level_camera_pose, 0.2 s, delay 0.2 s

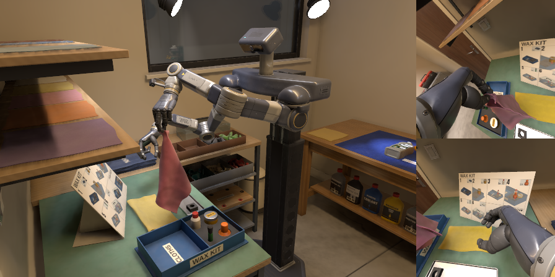R -294 565 1283, 25 71 -66, -94 0 -35, 36, tips 15 21 124, 24 73 126, 6 72 126, -10 40 66, -22 39 59. L -191 362 1080, -3 100 -9, 36 10 93, 0, tips 11 -38 123, 24 -47 125, 6 -57 124, -10 -43 56, -22 -42 51. Base. Camera 1576, -1 35 94, 100 3 0
R426641571525571434406500465036t500500500i500500500m500500500r500500500l500500500 L452591520497600491536510593000t500500500i500500500m500500500r500500500l500500500 B500500500

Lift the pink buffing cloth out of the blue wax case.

Rl501500499 L452590520t506481493i496509496m500505498l501500500
